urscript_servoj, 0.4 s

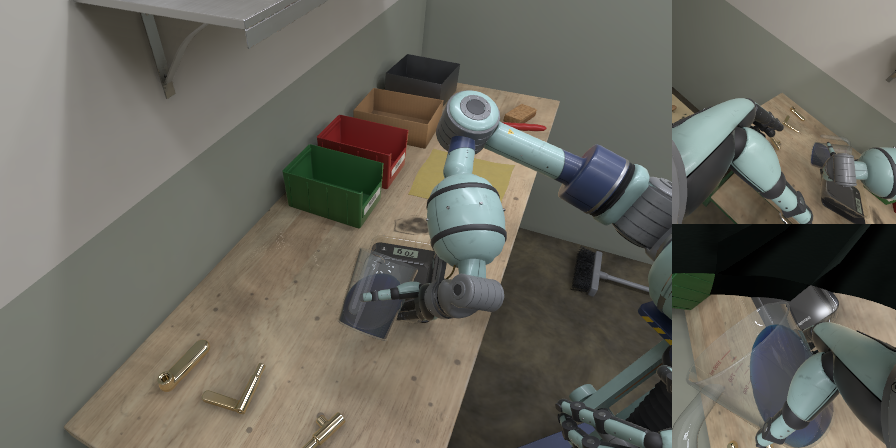R joints 116 46 -126 126 -116 97 84, 516 -330 149, 83 -45 -33, -51 -36 -78, 96, tips 15 -10 123, 20 113 120, 4 110 125, -13 106 122. L joints 82 48 -42 138 82 -73 114, 391 32 375, -9 -85 -52, -99 2 14, 96, tips 15 12 123, 21 -106 124, 4 -106 125, -13 -107 122. Torso joints 425. Camera 729 170 835, -20 -71 -67, -95 30 -3
servoj([2.0329, 0.8094, -2.1907, 2.1943, -2.0199, 1.6909, 1.4704]) # right
rq_move(0) # right
set_thumb([0.015, -0.010, 0.123]) # right
set_index([0.020, 0.113, 0.120]) # right
set_middle([0.004, 0.110, 0.125]) # right
set_ring([-0.013, 0.106, 0.122]) # right
servoj([1.4392, 0.8418, -0.7340, 2.4003, 1.4309, -1.2728, 1.9820]) # left
rq_move(0) # left
set_thumb([0.015, 0.012, 0.123]) # left
set_index([0.021, -0.106, 0.124]) # left
set_middle([0.004, -0.106, 0.125]) # left
set_ring([-0.013, -0.107, 0.122]) # left
set_torso([0.425])

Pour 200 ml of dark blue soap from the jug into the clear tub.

servoj([2.0351, 0.8673, -2.1773, 2.2417, -2.0824, 1.6516, 1.5220]) # right
rq_move(11) # right
set_thumb([0.013, 0.017, 0.124]) # right
set_index([0.020, 0.083, 0.126]) # right
set_middle([0.004, 0.086, 0.127]) # right
set_ring([-0.012, 0.097, 0.124]) # right
servoj([1.4384, 0.8439, -0.7328, 2.4017, 1.4317, -1.2723, 1.9819]) # left
